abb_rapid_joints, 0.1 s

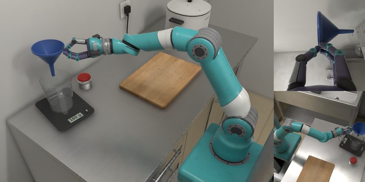R joints -8 28 85 -51 -46 -113, 644 213 1211, 74 68 -3, -1 -2 -100, 0, tips 0 -4 121, 10 7 122, -10 6 122. Torso joints 528. Camera -21 695 1694, 45 -61 -65, -80 -60 0
MoveAbsJ [-8.1,27.7,85.1,-50.6,-46.2,-113.4], vmax, fine, tool0;
g_MoveTo 0.0;
Set_thumb [0.0,-4.2,121.1];
Set_index [9.7,7.1,122.0];
Set_middle [-9.7,6.2,122.3];
Set_torso [528.0];

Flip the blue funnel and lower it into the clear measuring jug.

MoveAbsJ [-8.1,28.8,87.5,-47.5,-47.5,-117.8], vmax, fine, tool0;
Set_thumb [0.0,17.0,108.0];
Set_index [9.7,-10.8,112.7];
Set_middle [-9.7,-13.3,110.7];
